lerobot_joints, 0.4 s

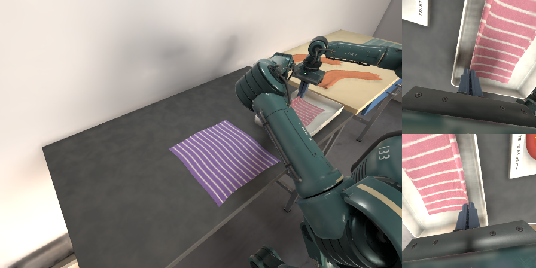R joints 105 38 -103 74 -77 91 -68, 552 -248 37, -2 0 -100, 97 23 -2, 3. L joints 117 2 -118 71 -55 76 -19, 501 -15 39, -1 0 -100, -97 -23 1, 3. Torso joints 244. Base. Camera 36 519 540, 66 -34 -68, -46 -89 0
{"right_j1.pos": 105.1, "right_j2.pos": 38.0, "right_j3.pos": -103.1, "right_j4.pos": 74.3, "right_j5.pos": -77.0, "right_j6.pos": 90.5, "right_j7.pos": -68.3, "right_grip.pos": 2, "left_j1.pos": 116.5, "left_j2.pos": 2.5, "left_j3.pos": -118.4, "left_j4.pos": 71.3, "left_j5.pos": -54.6, "left_j6.pos": 76.2, "left_j7.pos": -19.0, "left_grip.pos": 2, "t1.pos": 243.8, "forward.pos": 0.0, "left.pos": 0.0, "turn_left.pos": 0.0}

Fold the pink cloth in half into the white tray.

{"right_j1.pos": 103.2, "right_j2.pos": 35.4, "right_j3.pos": -103.2, "right_j4.pos": 69.6, "right_j5.pos": -77.7, "right_j6.pos": 89.3, "right_j7.pos": -70.4, "right_grip.pos": 5, "left_j1.pos": 114.1, "left_j2.pos": 1.7, "left_j3.pos": -119.0, "left_j4.pos": 67.6, "left_j5.pos": -55.6, "left_j6.pos": 76.1, "left_j7.pos": -21.4, "left_grip.pos": 5, "t1.pos": 243.8, "forward.pos": 0.1, "left.pos": 0.1, "turn_left.pos": 0.0}
